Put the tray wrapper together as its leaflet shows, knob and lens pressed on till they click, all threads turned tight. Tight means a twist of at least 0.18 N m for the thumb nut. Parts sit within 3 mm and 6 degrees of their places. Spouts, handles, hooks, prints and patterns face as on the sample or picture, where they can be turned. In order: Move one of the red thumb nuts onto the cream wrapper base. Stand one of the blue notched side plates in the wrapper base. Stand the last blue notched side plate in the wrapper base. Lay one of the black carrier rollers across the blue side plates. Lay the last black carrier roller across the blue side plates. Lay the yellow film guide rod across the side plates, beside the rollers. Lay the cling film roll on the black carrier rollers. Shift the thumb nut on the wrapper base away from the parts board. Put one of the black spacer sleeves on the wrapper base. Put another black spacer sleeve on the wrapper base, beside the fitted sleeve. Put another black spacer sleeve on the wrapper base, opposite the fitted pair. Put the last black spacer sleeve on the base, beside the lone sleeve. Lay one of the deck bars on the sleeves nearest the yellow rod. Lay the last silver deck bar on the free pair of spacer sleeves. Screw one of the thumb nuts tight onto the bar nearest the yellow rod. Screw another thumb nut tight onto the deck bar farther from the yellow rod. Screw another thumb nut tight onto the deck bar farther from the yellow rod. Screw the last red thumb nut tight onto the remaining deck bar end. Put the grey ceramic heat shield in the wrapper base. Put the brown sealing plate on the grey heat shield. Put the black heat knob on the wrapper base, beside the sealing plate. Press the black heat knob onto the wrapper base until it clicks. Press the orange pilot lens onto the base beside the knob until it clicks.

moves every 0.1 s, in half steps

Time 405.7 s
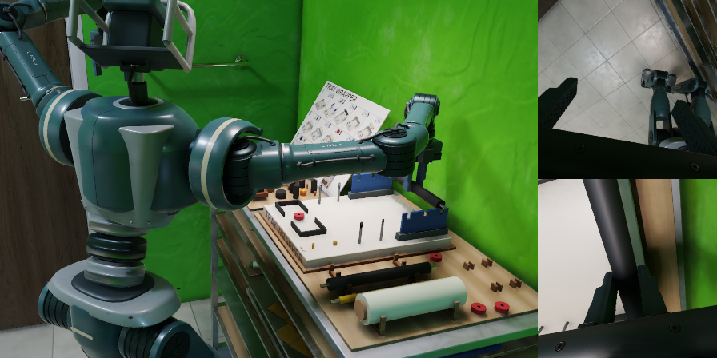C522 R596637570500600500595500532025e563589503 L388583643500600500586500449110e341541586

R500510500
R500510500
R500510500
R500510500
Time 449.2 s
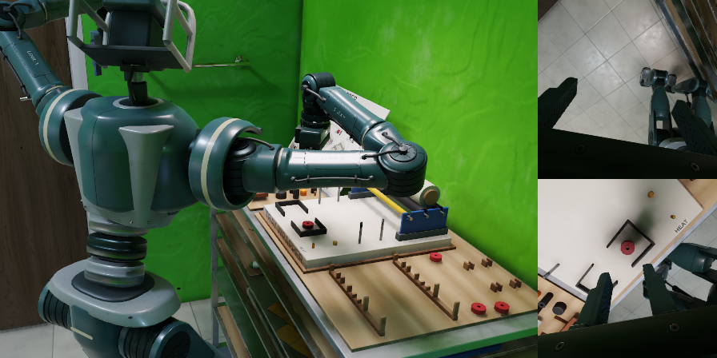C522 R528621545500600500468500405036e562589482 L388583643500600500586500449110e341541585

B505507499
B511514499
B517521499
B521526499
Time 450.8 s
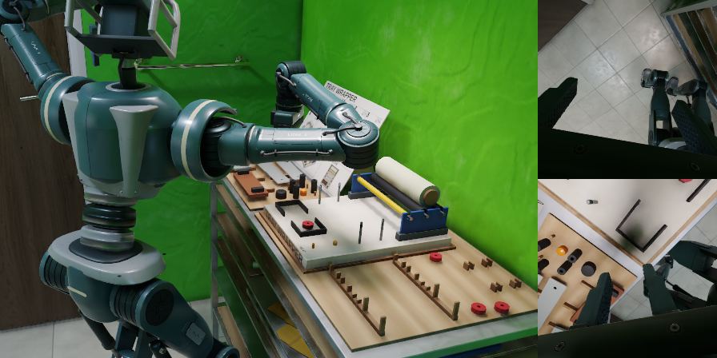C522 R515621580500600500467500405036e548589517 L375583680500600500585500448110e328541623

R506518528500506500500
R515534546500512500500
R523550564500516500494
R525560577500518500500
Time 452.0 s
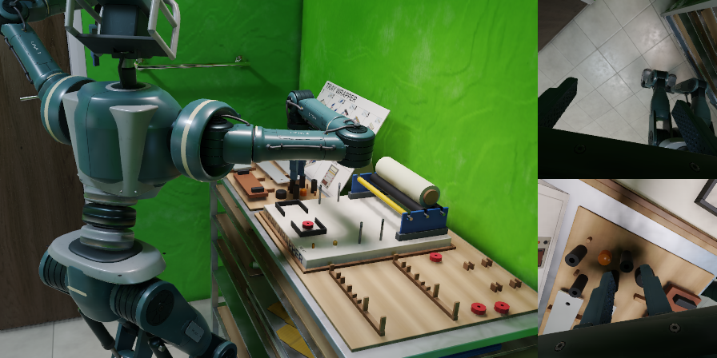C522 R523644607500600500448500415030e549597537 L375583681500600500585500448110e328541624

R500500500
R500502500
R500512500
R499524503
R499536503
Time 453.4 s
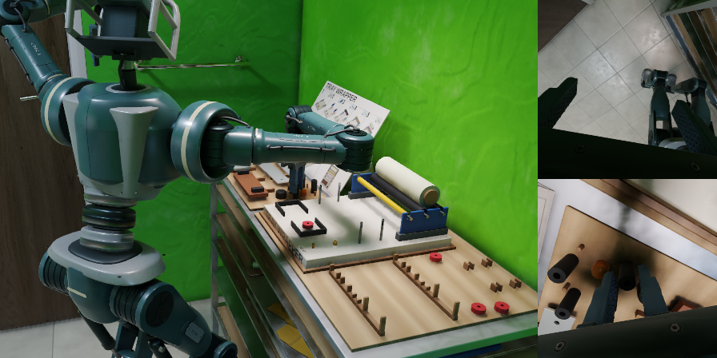C522 R523655607500600500448500415026e549599537 L375583681500600500585500448110e328542623

hold
hold
hold
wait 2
R500488500
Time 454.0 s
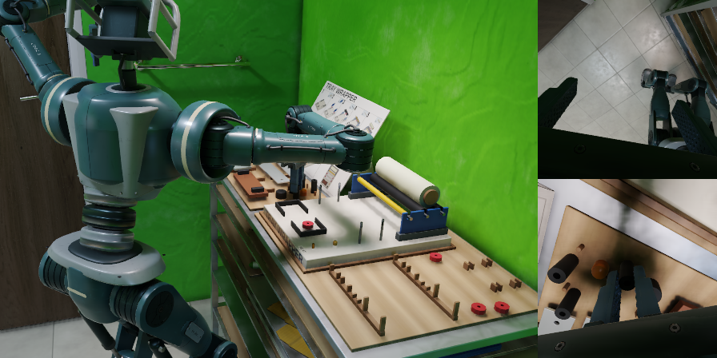C522 R523655607500600500448500415016e549599537 L375583681500600500585500448110e328542623

R501472497
R507450490
R511432482500498500500
R521426464
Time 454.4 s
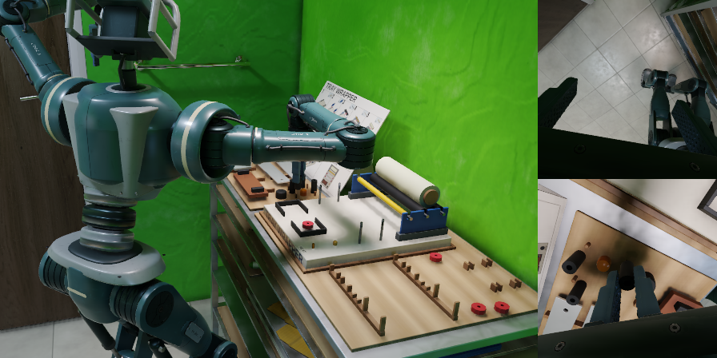C522 R524645605500600500448500415016e549596534 L375583681500600500585500448110e328542623

R529432444498496501500
R538448429498496501500
R542464425500496500500
R539480431500496500500
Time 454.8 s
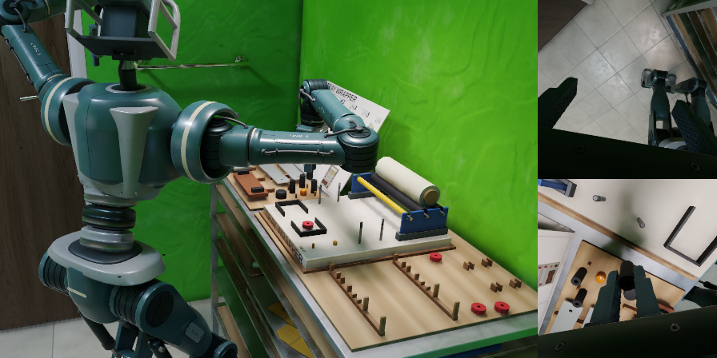C522 R532633591500600501450500413016e548593519 L375583681500600500585500448110e328542623

R531490444497496499500
R522494461
R513496476500498500500
R508500489
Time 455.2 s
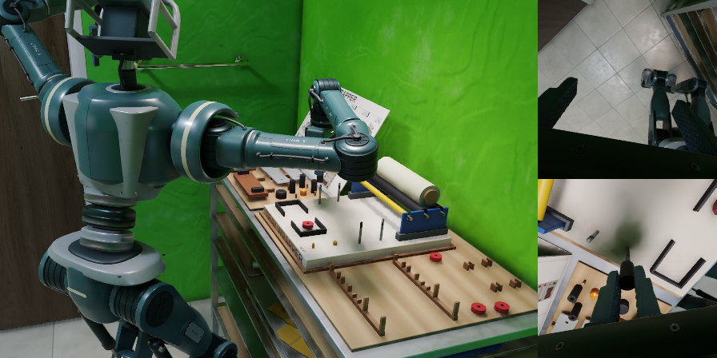C522 R537631582500600500452500412016e546594509 L375583681500600500585500448110e328542623

R503500496
R500500500
hold
hold
R500504500
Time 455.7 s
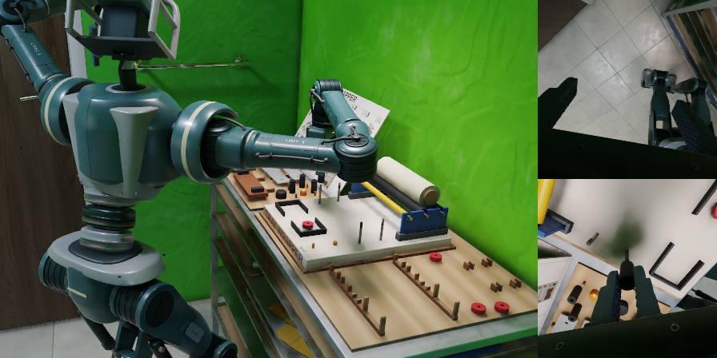C522 R537631581500600500453500412016e546594509 L375583681500600500585500448110e328542623

R501508502499502498500
R500512500
R498514501
R500518500
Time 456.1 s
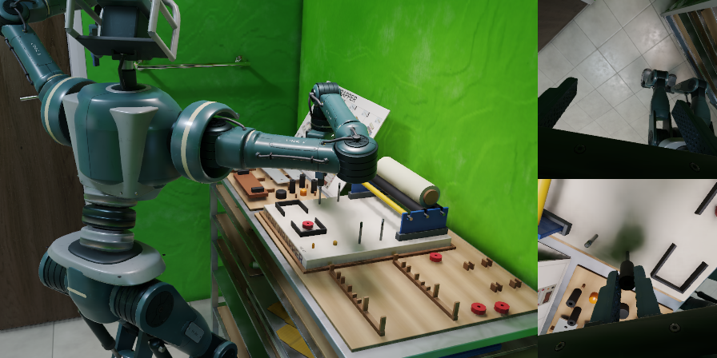C522 R537634582501600500452500412016e546594509 L375583681500600500585500448110e328542623

R500526500
R500538500
R500544500e497500495
R500544500
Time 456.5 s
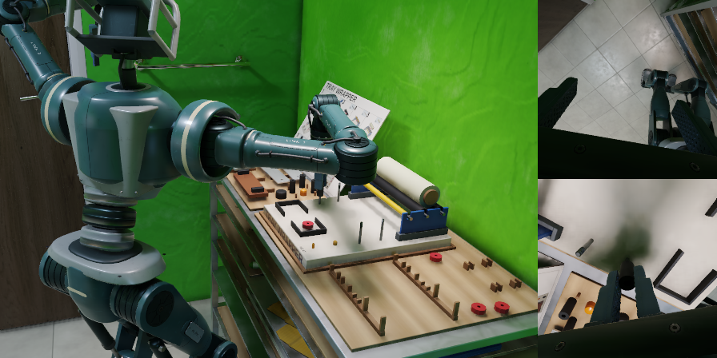C522 R537641582501600499452500412016e545595508 L375583681500600500585500448110e328541623

R500536500
R500526500
R500514500
R500506500
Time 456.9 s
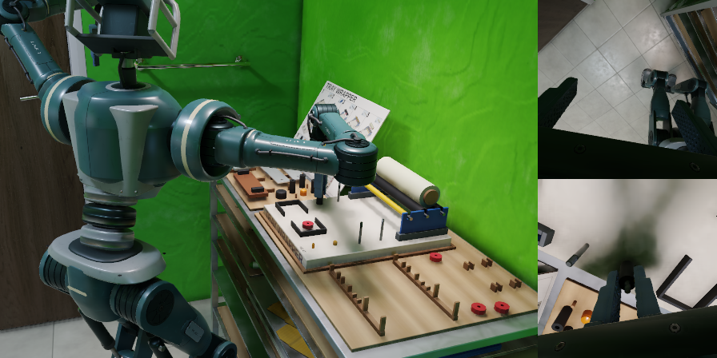C522 R537647582501600500452500412016e545596507 L375583681500600500585500448110e328541624

R500502500
hold
hold
R500500500500500500511
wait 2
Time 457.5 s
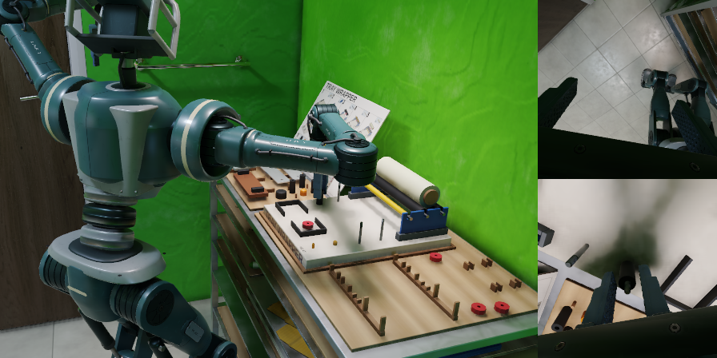C522 R537647582501600500452500412028e545596507 L375583681500600500585500448110e328541624

hold
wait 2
R500488500
R500474500
R499450503
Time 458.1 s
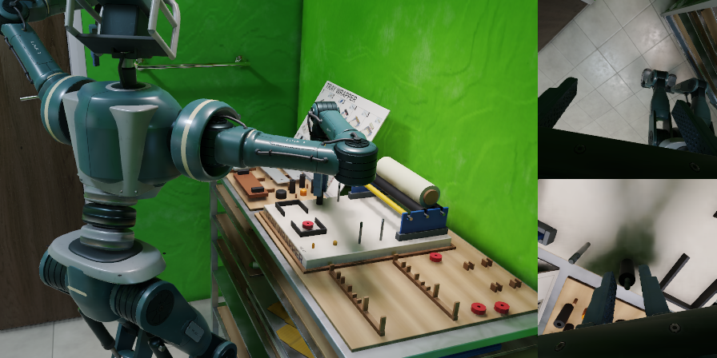C522 R537645581501600500452500412027e545595507 L375583681500600500585500448110e328541624

R499432512
R501440539
R499462569500502500503
R498492587498504501500
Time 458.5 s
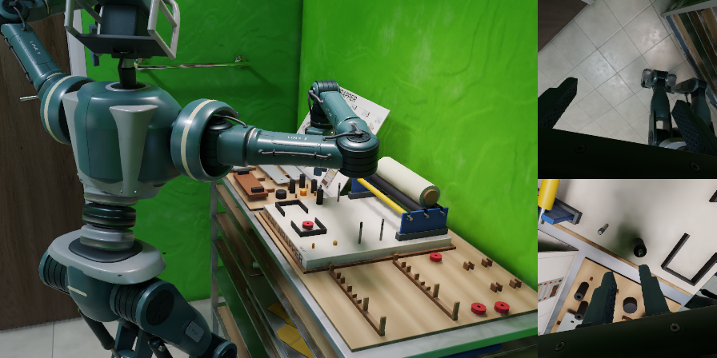C522 R537633590501600500451500413030e548594517 L375583681500600500585500448110e328541624

R499516593500504500500e510498592
R498530591500504500500e504500589
R499536589502504499500e500506580
R500538575
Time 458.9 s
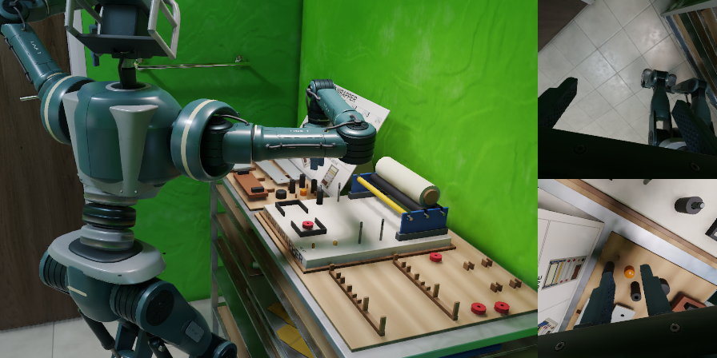C522 R537638609500600499449499414030e549594537 L375583681500600500585500448110e328541624

R498534558503502501500
R498528534
R501520517
R501512506
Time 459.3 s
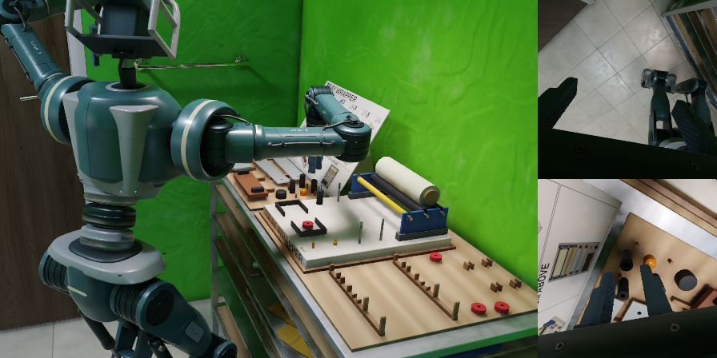C522 R537643618500600500448500415030e548596544 L375583681500600500585500448110e328541623

hold
hold
hold
R502510499
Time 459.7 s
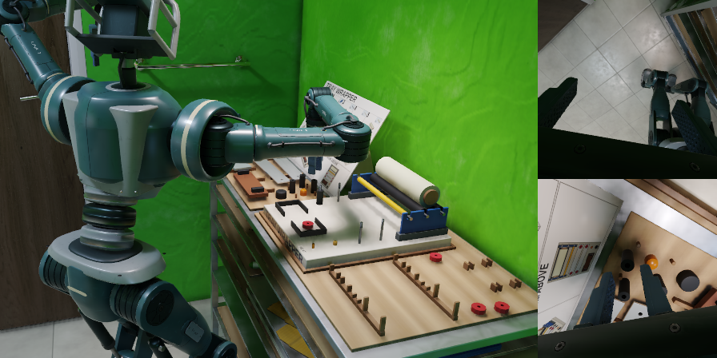C522 R537645618500600500448500415030e548596544 L375583681500600500585500448110e328541624

R501524497499502498500
R501538497
R500544500500500500500
R500536500
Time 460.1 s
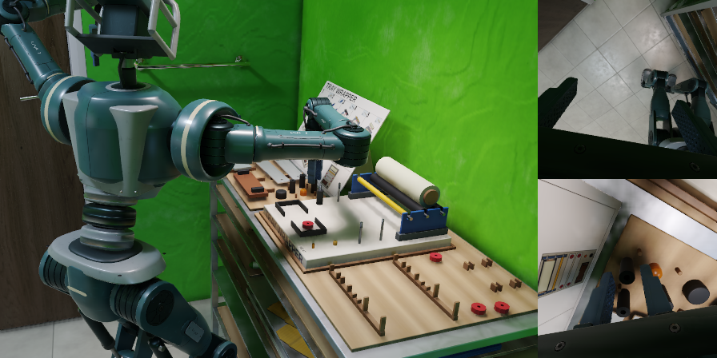C522 R537653618500600500448500415030e548599544 L375583681500600500585500448110e328541624

R500524500
R500512500
hold
hold
R500500500500500500478
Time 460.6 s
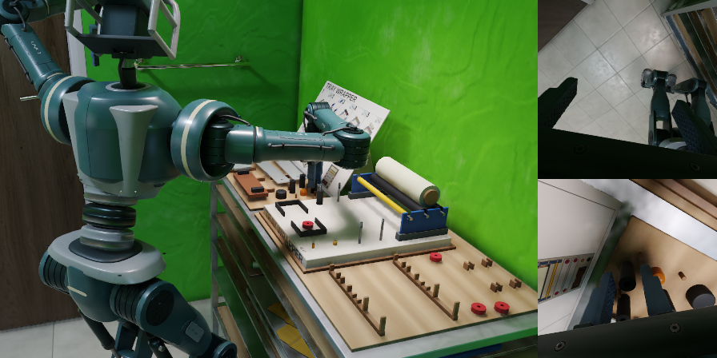C522 R537655618500600500448500415030e548600544 L375583681500600500585500448110e328541624

hold
hold
hold
hold
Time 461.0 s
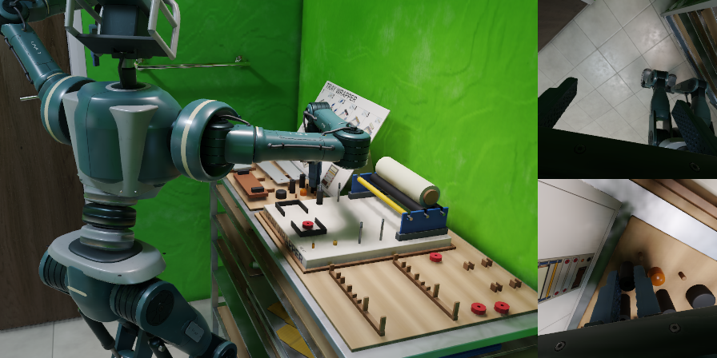C522 R537655618500600500448500415017e548600544 L375583681500600500585500448110e328541624

hold
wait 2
R500486500
R501468497
R505442487
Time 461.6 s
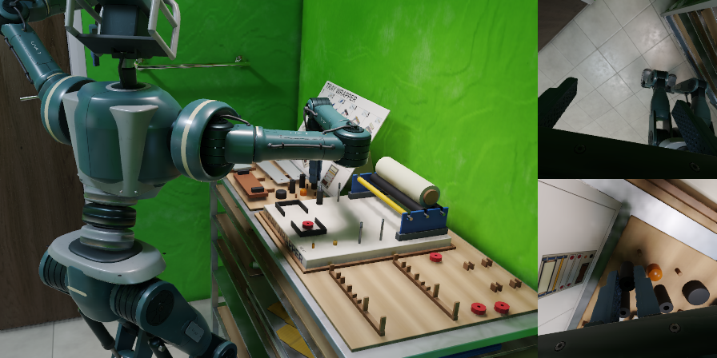C522 R537650617500600500448500415017e548599544 L375583681500600500585500448110e328541624

R512424473500498500500
R521422450
R531434430498496501500
R538456416498496501500
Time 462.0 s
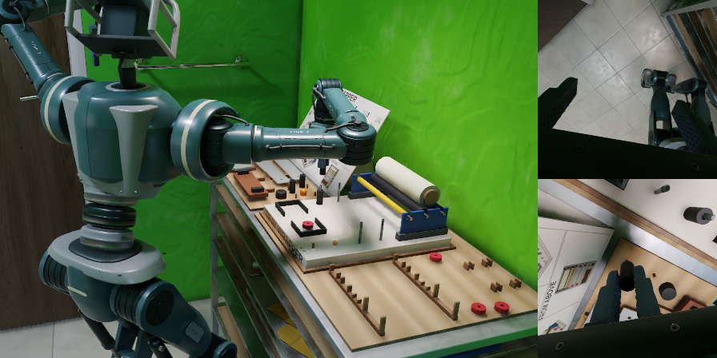C522 R543635605500600500449500414017e549594534 L375583681500600500585500448110e328541624

R539472409500496500500
R535484415500496500500
R529490429498496501500
R520496453
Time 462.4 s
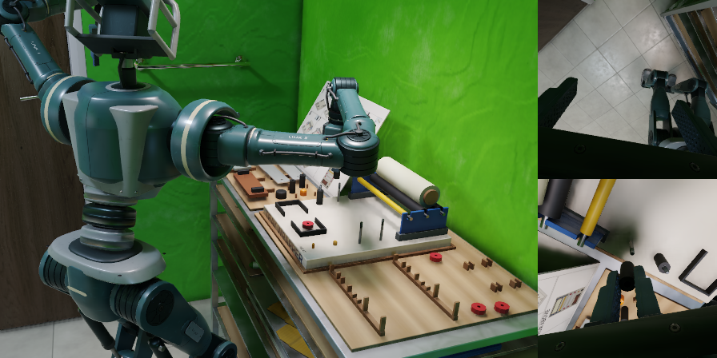C522 R550631588500600500452500412017e548594517 L375583681500600500585500448110e328541624

R513498472
R507498486
hold
hold
hold
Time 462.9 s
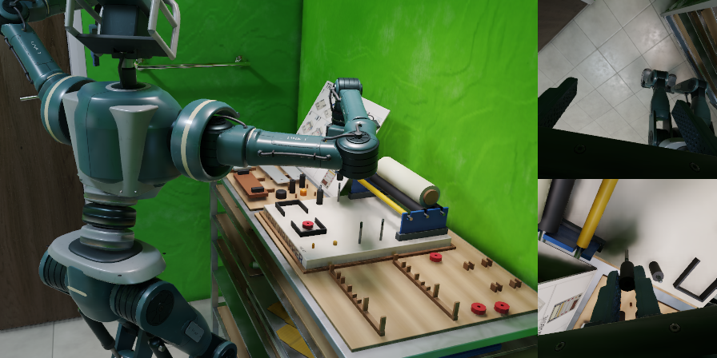C522 R551631586500600499452499412017e547594513 L375583681500600500585500448110e328541624

R501506502
R501510502
R500512500
R500512500502500499500
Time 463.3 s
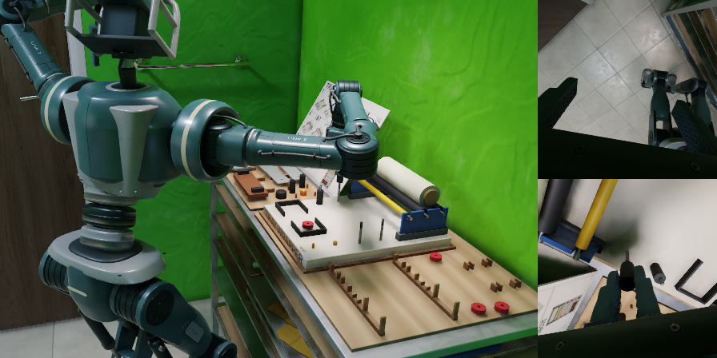C522 R551633586500600500452500412017e547594513 L375583681500600500585500448110e328541624

R500516500
R500524500
R500536500
R500546500
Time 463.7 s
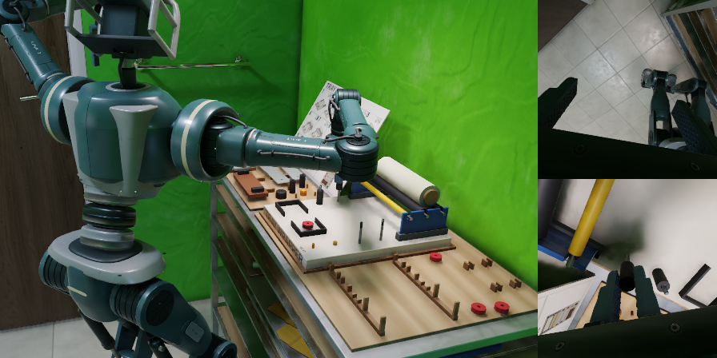C522 R551640586500600500452500412017e547595512 L375583681500600500585500448110e328541624

R500546500
R500538500
R500526500
R500518500
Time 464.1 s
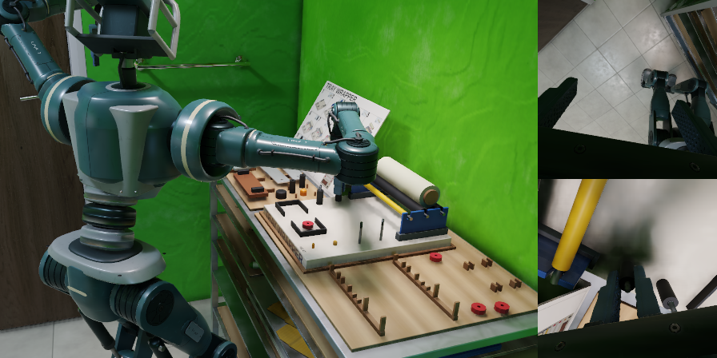C522 R551647586500600500452500412017e546597511 L375583681500600500585500448110e328541624

hold
hold
R500502500500500500511
hold
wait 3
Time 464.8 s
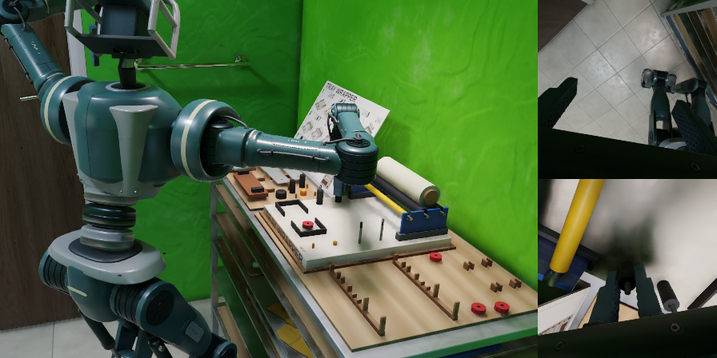C522 R551648586500600500452500412023e546597511 L375583681500600500585500448110e328541624

hold
hold
hold
R500486500
R500468500
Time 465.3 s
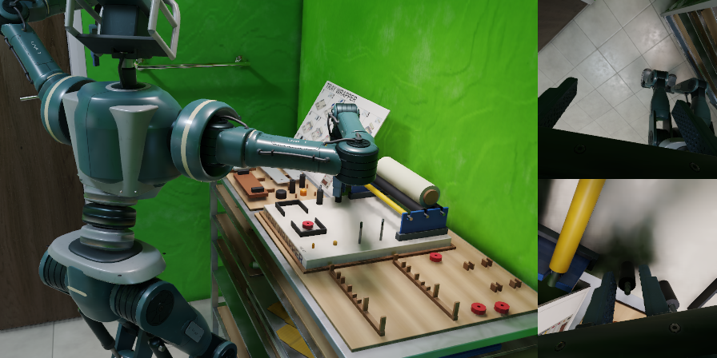C522 R551647586500600500452500412028e546597511 L375583681500600500585500448110e328541624

R497444504e502482510 Le501500502
R488428512
R464444537
R443476557498502501503
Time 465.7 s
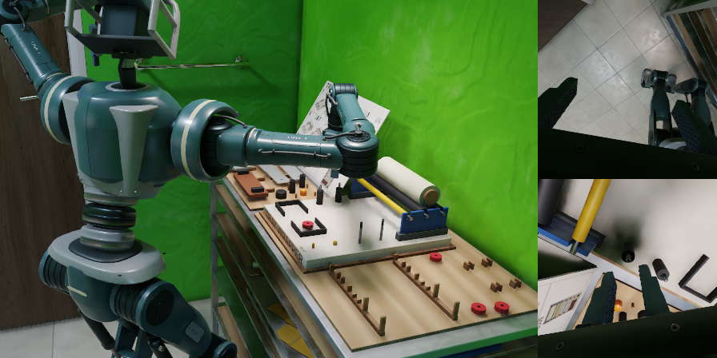C522 R547634590500600501452501412028e547593516 L375583681500600500585500448110e328541624

R434504571498504501500
R430524572500504500500
R431536570
R434538566500502500500
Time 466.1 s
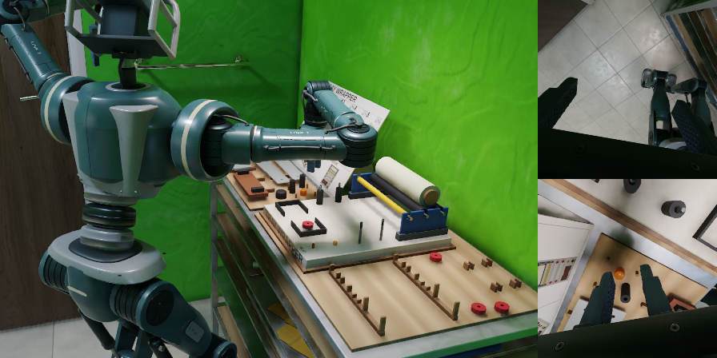C522 R534637603501600500450500413031e549594533 L375583681500600500585500448110e328541624

R442534560501504502500
R453526551e494502558
R467518533
R479510521
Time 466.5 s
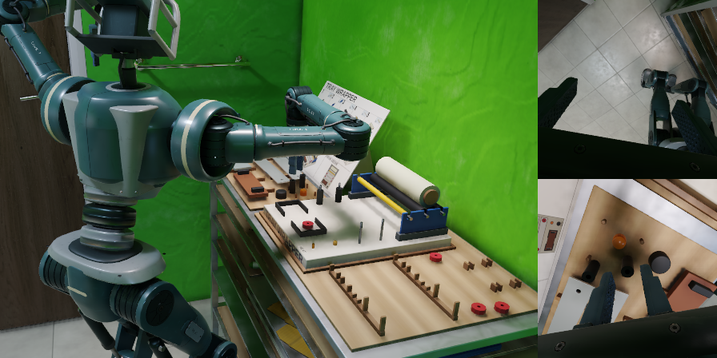C522 R523644615500600500448500414031e548596546 L375583681500600500585500448110e328541624

R491506509
hold
hold
hold
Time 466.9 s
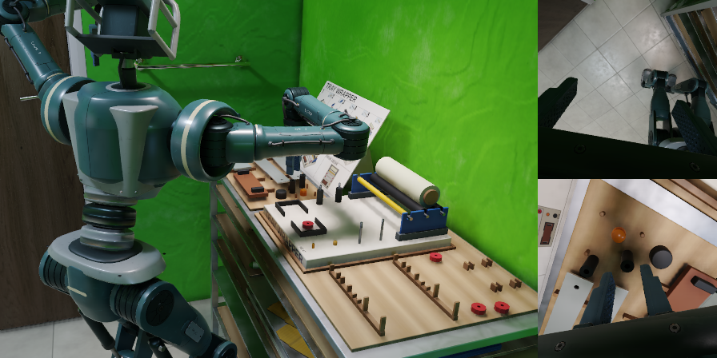C522 R521645617500600500448500414031e548596547 L375583681500600500585500448110e328541624

R500510500500502500500
R500522500
R500536500
R500542500
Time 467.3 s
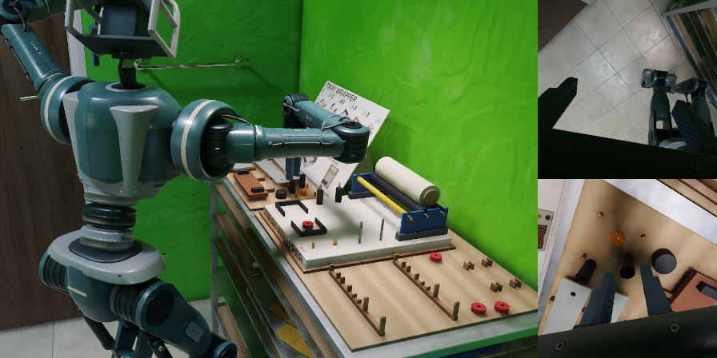C522 R521650617500600500448500415031e548598547 L375583681500600500585500448110e328541624

R502538499
R502524499
R500512500
hold
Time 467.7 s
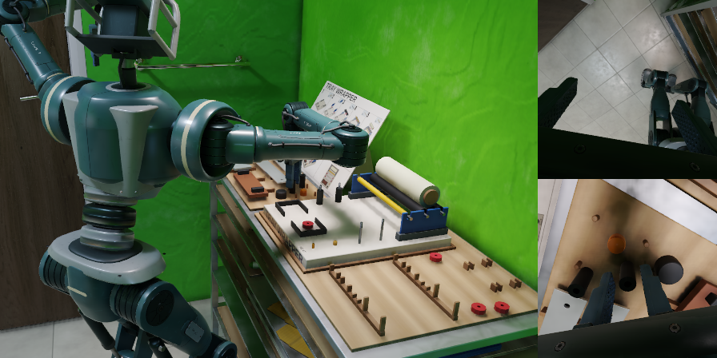C522 R521655617500600500448500415031e548600547 L375583681500600500585500448110e328541624

hold
R500498500500500500478
hold
hold
hold
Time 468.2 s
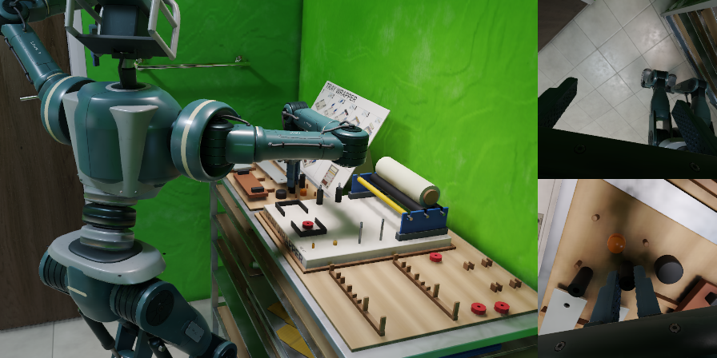C522 R521655617500600500448500415016e548600547 L375583681500600500585500448110e328541624

hold
hold
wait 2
R500484500
R501464497
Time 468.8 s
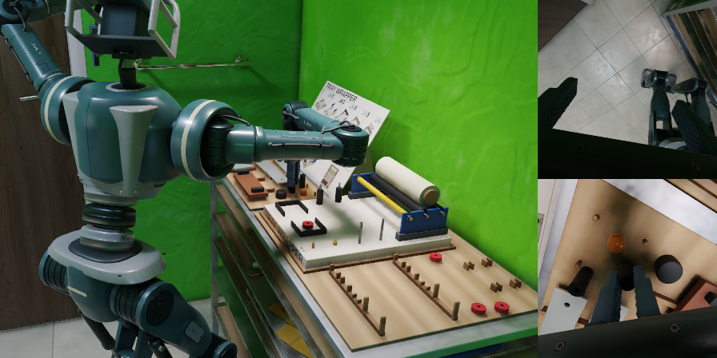C522 R521654617500600500448500415016e548600547 L375583681500600500585500448110e328541624

R506436489
R509416476
R516412455
R526422433499498498500
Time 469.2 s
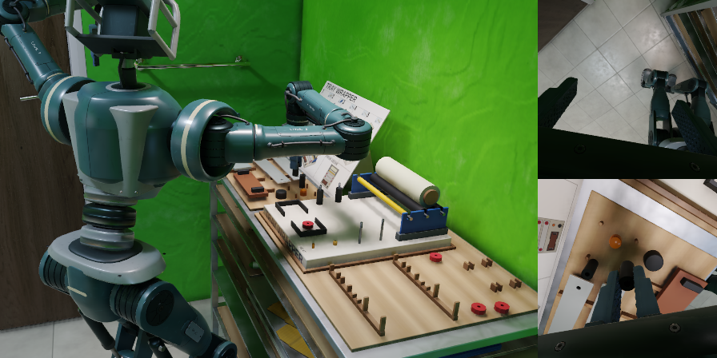C522 R523637611500600500447500415016e549594542 L375583681500600500585500448110e328541624

R533448414
R539470403498498501500
R542486396
R542496396500498500500
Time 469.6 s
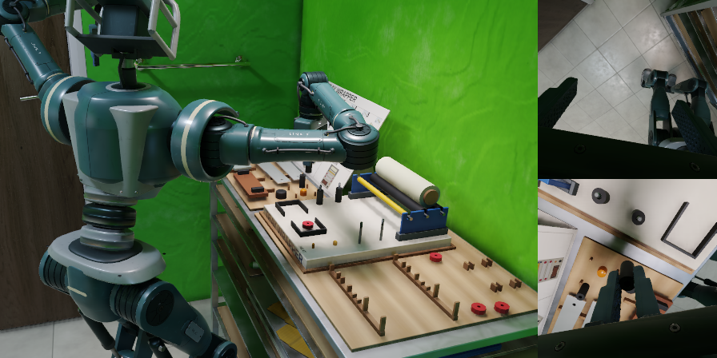C522 R530629594500600500449500414016e548592520 L375583681500600500585500448110e328541624

R540498396
R541498395498498501500
R541498395
R541498395
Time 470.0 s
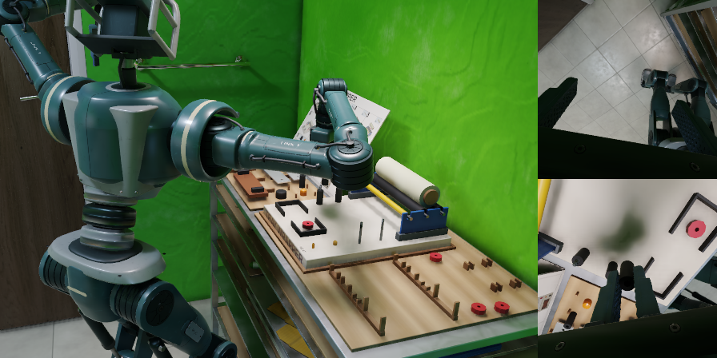C522 R540629568500600500450500413016e540594496 L375583681500600500585500448110e328541624

R540498397500498500500
R542498396e437512417 Le500498500
R541500395499498498500e437510426
R539502398e431490433 Le500500500
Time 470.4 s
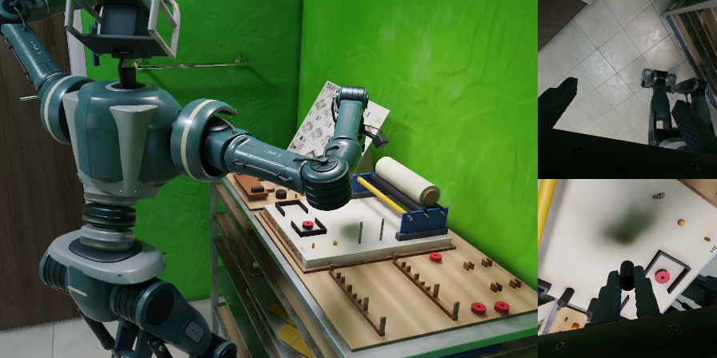C522 R549628545500600501451501413016e526595477 L375583681500600500585500448110e328541624

R537506408498498501500e434470444
R531508424e447466461
R522512448e461476474
R512514473e477492484
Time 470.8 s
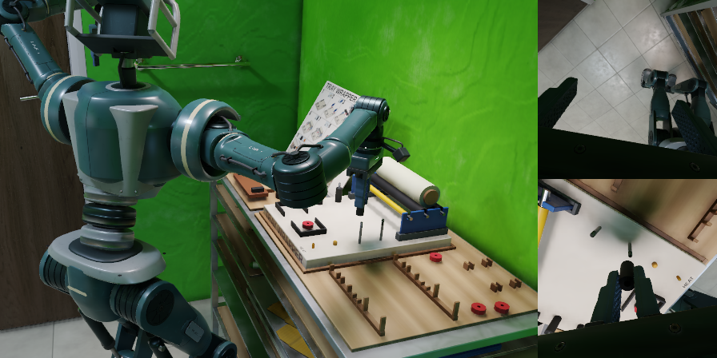C522 R555630529499600500452500412016e514589467 L375583681500600500585500448110e328541624

R504510489499498498500
hold
hold
R501500502
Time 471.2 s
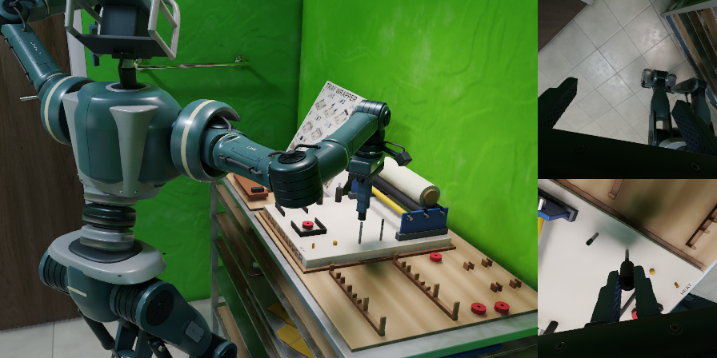C522 R556631527500600500452500412016e513589467 L375583681500600500585500448110e328541624

hold
R500504500
R500508500500502500500
R500510500
